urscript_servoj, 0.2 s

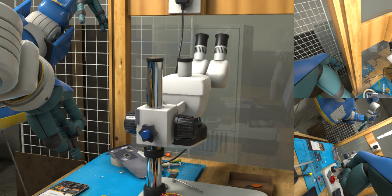R joints 31 71 -10 78 -52 96 81, 523 -372 949, 26 36 -90, -30 91 28, 0, tips 21 44 80, 18 48 125, 6 44 74. L joints 146 70 -82 140 -52 108 5, 305 136 1141, 41 -15 -90, -13 -99 11, 96, tips 15 12 123, 21 -106 124, 4 -106 125. Torso joints 503. Camera 775 -824 1114, -31 94 -17, 95 31 0
servoj([0.5445, 1.2420, -0.1733, 1.3698, -0.8997, 1.6807, 1.4156]) # right
rq_move(255) # right
set_thumb([0.021, 0.044, 0.080]) # right
set_index([0.018, 0.048, 0.125]) # right
set_middle([0.006, 0.044, 0.074]) # right
servoj([2.5482, 1.2136, -1.4239, 2.4396, -0.9025, 1.8900, 0.0803]) # left
rq_move(0) # left
set_thumb([0.015, 0.012, 0.123]) # left
set_index([0.021, -0.106, 0.124]) # left
set_middle([0.004, -0.106, 0.125]) # left
set_torso([0.503])

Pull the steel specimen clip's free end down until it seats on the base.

servoj([0.6169, 1.2202, -0.2388, 1.2580, -0.9064, 1.6834, 1.6422]) # right
set_thumb([0.021, 0.045, 0.080]) # right
set_index([0.017, 0.049, 0.125]) # right
